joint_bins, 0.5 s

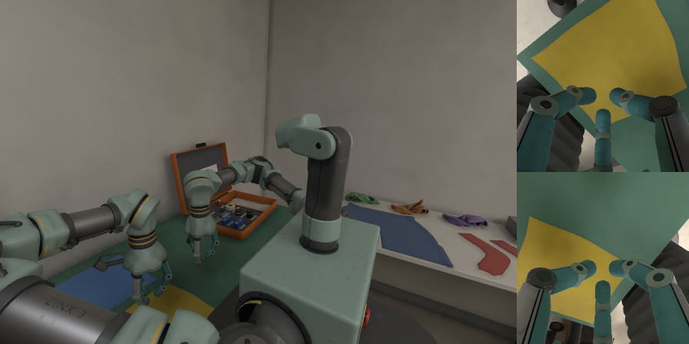R joints 102 29 -90 118 -113 110 54, 405 -86 147, 0 0 -100, -100 0 0, 18, tips 0 -17 147, 14 8 147, -15 8 147. L joints 111 29 -101 118 -104 98 56, 408 98 146, 0 0 -100, 100 -1 0, 18, tips 0 17 147, 15 -8 146, -15 -8 146. Torso joints 330. Base. Camera -66 382 622, 49 -83 -28, -86 -52 4

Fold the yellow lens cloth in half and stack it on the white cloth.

128 129 128 128 128 128 127 32 128 128 128 128 128 128 128 128 128 128 127 128 127 128 128 128 33 128 128 128 128 128 128 128 128 128 128 122 166 136
